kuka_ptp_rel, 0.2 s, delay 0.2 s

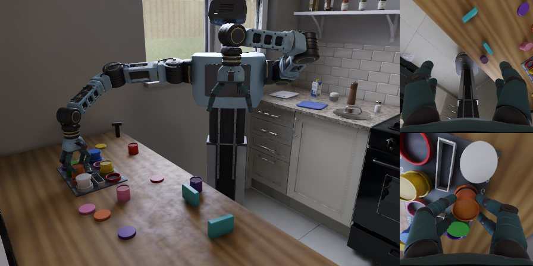R joints 76 87 -99 75 95 -68 18, 377 -604 74, -1 -1 -100, 86 -51 0, 30, tips 19 -24 130, 19 23 130, -19 23 131, -19 -25 130. L joints 118 13 -96 73 -64 98 -29, 485 18 379, 0 0 -100, 0 -100 0, 112, tips 19 66 131, 19 -66 131, -19 -66 131, -19 66 131. Torso joints 815. Base. Camera 1446 32 648, -93 -11 -35, -11 99 0

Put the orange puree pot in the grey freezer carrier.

R: PTP_REL {A1 -0.69, A2 -0.49, A3 -0.25, A4 -0.51, A5 0.34, A6 0.89, A7 -0.11}
R: GRIP(15.6)
L: PTP_REL {A1 0.01, A2 0.04, A3 0.01, A4 0.07, A5 0.01, A6 -0.01, A7 0.02}
